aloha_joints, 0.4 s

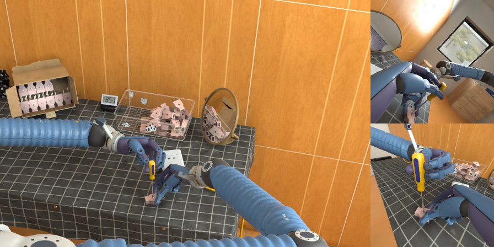R joints 80 66 -95 100 128 -33 -12, 676 -294 628, -31 56 -77, 88 47 -1, 15, tips 17 19 145, 15 61 142, 7 37 67, -9 32 59. L joints 79 12 -92 70 -5 48 160, 676 -275 747, -81 -59 -2, -59 81 -3, 13, tips 16 -27 145, 24 -55 142, 7 -55 143, -9 -29 61. Torso joints 216. Camera -521 -616 1936, 76 15 -64, 22 -97 3
[1.372, 0.206, -1.613, 1.220, -0.086, 0.838, 2.786, 0.11, 0.016, -0.027, 0.145, 0.024, -0.055, 0.142, 0.007, -0.055, 0.143, -0.009, -0.029, 0.061, 1.402, 1.149, -1.651, 1.748, 2.231, -0.570, -0.208, 0.13, 0.017, 0.019, 0.145, 0.015, 0.061, 0.142, 0.007, 0.037, 0.067, -0.009, 0.032, 0.059, 0.216]

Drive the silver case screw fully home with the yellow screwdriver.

[1.379, 0.215, -1.612, 1.240, -0.084, 0.817, 2.794, 0.00, 0.018, -0.057, 0.141, 0.021, -0.040, 0.136, 0.005, -0.041, 0.135, -0.009, -0.029, 0.061, 1.401, 1.149, -1.650, 1.749, 2.232, -0.569, -0.210, 0.00, 0.015, 0.029, 0.145, 0.016, 0.052, 0.139, 0.007, 0.037, 0.066, -0.009, 0.033, 0.059, 0.216]
